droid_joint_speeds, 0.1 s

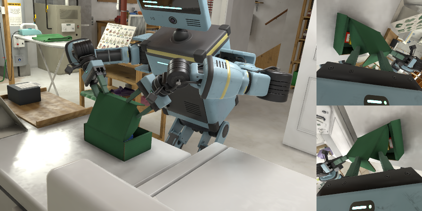R joints 110 36 -68 100 100 -64 72, 540 -32 174, 13 71 -70, -13 -68 -72, 54. L joints 127 53 -91 102 123 -55 53, 539 139 174, 13 -71 -69, 14 -68 72, 53. Torso joints 385. Base. Camera 1234 807 517, -73 -60 -33, -65 76 7

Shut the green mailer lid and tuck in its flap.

[-0.16, 0.00, 0.05, -0.06, 0.23, -0.08, -0.48, 0.52, -0.22, -0.03, 0.12, -0.07, 0.11, -0.16, -0.51, 0.53, 0.018, 0.000, 0.000, 0.00]
